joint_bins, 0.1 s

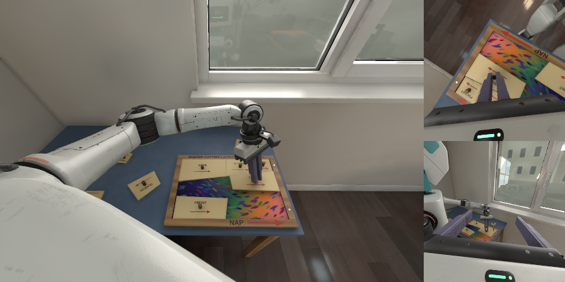R joints 88 134 -67 110 -3 80 -64, 254 -394 469, 58 80 -13, 80 -59 -8, 128. L joints 68 21 -75 81 -93 82 -59, 468 11 44, -16 -32 -93, -91 42 1, 12. Torso joints 343. Base. Head 26 46. Camera 142 35 533, 62 31 -72, 44 -90 0

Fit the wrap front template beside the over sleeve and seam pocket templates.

128 128 128 128 128 128 128 255 127 127 128 126 128 127 127 0 128 128 128 128 128 128
